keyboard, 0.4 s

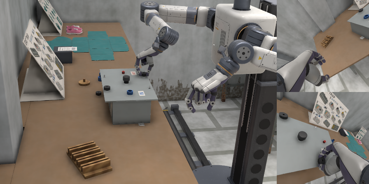R 42 622 1641, -1 100 0, -91 -2 42, 17, tips 12 30 124, 26 59 125, 8 64 126, -10 43 56, -22 42 51. L 222 533 1100, 0 100 0, 99 0 17, 42, tips 15 -18 124, 24 -76 126, 7 -75 126, -10 -40 66, -22 -40 59. Base. Camera 752, 1 40 92, 100 -3 0

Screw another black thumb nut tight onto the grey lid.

R> x15 thumb -11 -23 12 index 3 11 5 middle 2 14 7 L> x1
